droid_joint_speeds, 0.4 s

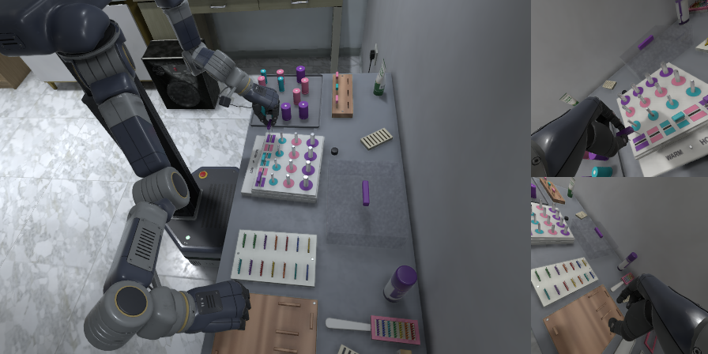R joints 61 60 15 53 26 -112 -83, 372 -632 246, 0 0 -100, 92 40 0, 17, tips 15 24 124, 15 69 126, 6 44 74, -10 40 66, -21 39 60. L joints -25 8 -29 106 -26 -86 47, 380 -38 124, 4 0 -100, -100 6 -4, 0, tips 15 -36 124, 17 -55 126, 7 -45 63, -10 -42 56, -22 -42 51. Torso joints 635. Base. Camera 529 -756 881, -15 55 -82, 99 9 -12

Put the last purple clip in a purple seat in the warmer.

[0.00, 0.00, 0.00, -0.01, 0.00, 0.00, 0.00, 0.82, 0.000, 0.000, 0.000, 0.000, 0.000, 0.000, 0.000, 0.000, 0.000, 0.000, 0.000, 0.000, 0.000, 0.000, 0.000, -0.01, -0.04, -0.01, -0.06, -0.03, 0.08, 0.05, 1.00, 0.000, 0.000, 0.000, 0.000, 0.000, 0.000, 0.000, 0.000, 0.000, 0.000, 0.000, 0.000, 0.000, 0.000, 0.000, 0.000, 0.000, 0.000, 0.000]
